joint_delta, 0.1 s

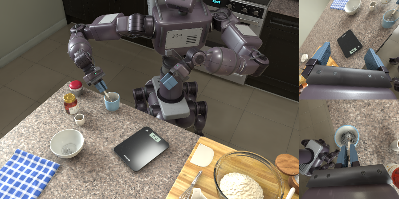R joints -36 58 45 130 -79 61 -37, 363 -472 1020, 55 46 -69, 64 -77 0, 9. L joints 90 27 -54 101 -112 55 161, 572 -195 1191, 26 -80 -55, -84 10 -54, 94. Torso joints 217. Camera 1520 -473 2044, -70 15 -70, 20 98 1

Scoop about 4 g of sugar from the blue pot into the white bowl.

R504456527492560506442491
